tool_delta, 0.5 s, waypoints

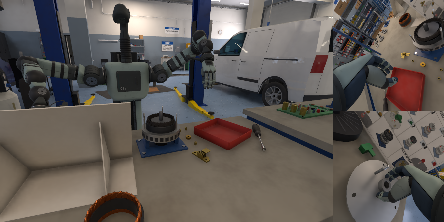R -471 339 588, 0 100 -1, 40 -1 -92, 40, tips 13 12 104, 20 65 105, 4 64 105, -8 34 49. L 182 143 776, -1 100 -1, -6 1 100, 21, tips 13 -23 104, 18 -57 105, 4 -56 105, -11 -56 102. Base. Camera 384, 0 33 95, 100 -1 0

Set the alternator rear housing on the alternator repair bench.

R500500500500500500515t500494500i500507500m502512500r500499506 L500500500500500500499t500500500i500500500m500500500r500501500 B500500500
